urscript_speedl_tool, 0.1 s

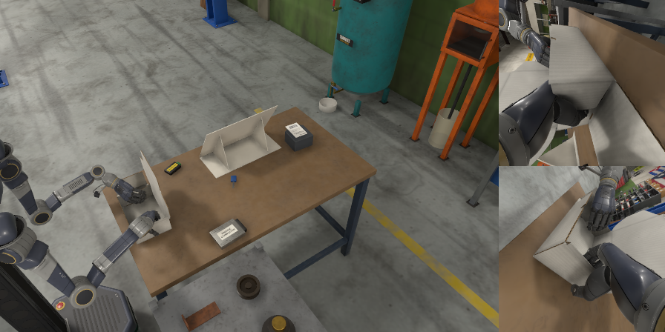R -479 1347 1007, 27 94 22, -48 -7 88, 42, tips 15 16 124, 21 74 125, 4 73 125, -12 69 122, -28 71 109. L -582 1362 1200, 64 70 31, -50 7 86, 0, tips 16 -41 123, 21 -55 125, 4 -54 124, -13 -52 121, -27 -53 109. Base. Camera 2186, -3 69 72, 100 4 0

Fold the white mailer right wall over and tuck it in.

speedl(in_tool([0.011, -0.018, 0.025, 0.00, 0.00, 0.00]), a=5) # right
rq_move(166) # right
set_thumb([0.000, 0.012, 0.001]) # right
set_index([0.000, -0.014, -0.001]) # right
set_middle([0.000, -0.011, -0.002]) # right
set_ring([0.000, -0.012, 0.000]) # right
set_little([0.000, -0.013, 0.000]) # right
speedl(in_tool([0.000, 0.000, 0.000, 0.00, 0.00, 0.00]), a=5) # left
rq_move(255) # left
set_thumb([0.000, 0.000, 0.000]) # left
set_index([0.000, 0.000, 0.000]) # left
set_middle([0.000, 0.000, 0.000]) # left
set_ring([0.000, 0.000, 0.000]) # left
set_little([0.000, 0.000, 0.000]) # left
set_base([0.000, 0.000, 0.00])
